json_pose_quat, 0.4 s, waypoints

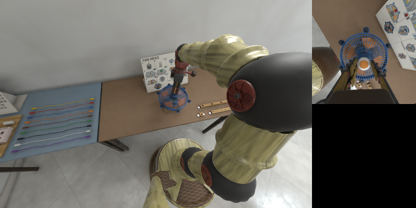R 484 -22 212, 1 0 -100, 94 -34 0, 44. Base. Camera 42 181 792, 51 -8 -86, -15 -99 0
{"arm": {"position": [0.484, -0.022, 0.212], "rotation": [0.001, 0.819, 0.574, 0.002], "gripper": 0.044}, "base": [0.000, 0.000, 0.000]}

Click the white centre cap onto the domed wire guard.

{"arm": {"position": [0.485, -0.024, 0.211], "gripper": 0.035}}
